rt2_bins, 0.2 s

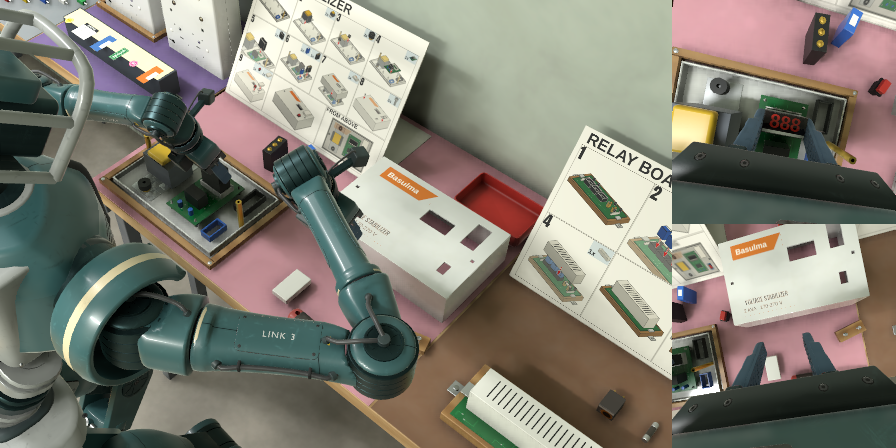R 446 -221 172, 42 0 -91, 1 -100 0, 51. L 455 111 68, 40 0 -92, -1 -100 0, 51. Base. Camera -221 -814 1214, 48 44 -76, 67 -74 0

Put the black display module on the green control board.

0 128 128 128 128 128 128 136 128 128 126 128 128 128 160 128 128 128
